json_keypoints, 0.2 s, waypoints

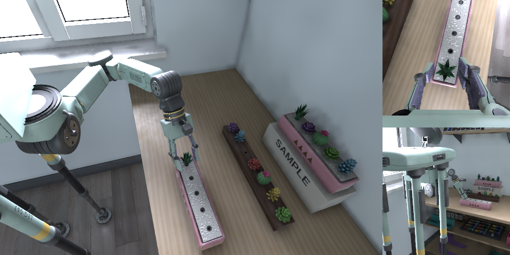R 572 -100 850, 10 -52 -85, -98 -20 0, 53. Base. Camera 447 -439 1423, 24 61 -75, 95 -32 4
{"arm": {"points": [559.3, -37.7, 951.8, 607.6, -93.0, 850.1, 535.6, -107.4, 850.2]}, "base": [0.0, 0.0, 0.000]}

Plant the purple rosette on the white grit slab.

{"arm": {"points": [559.3, -37.6, 956.7, 607.7, -93.0, 855.1, 535.7, -107.4, 855.2]}, "base": [-0.2, 0.1, 0.000]}
